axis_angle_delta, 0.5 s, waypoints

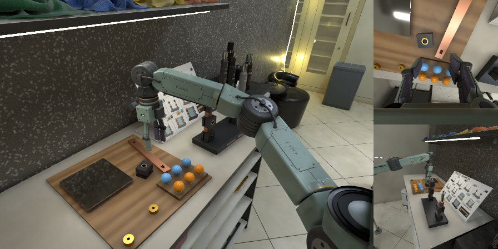R 829 -105 145, -9 1 -100, 15 -99 -3, 62. Base. Camera 320 401 625, 51 -70 -50, -81 -59 1

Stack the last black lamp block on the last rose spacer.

position: 3.3 4.4 -4.9; rotation: -0.42 0.83 0.37 5.7
base: 0.0 0.0 0.0
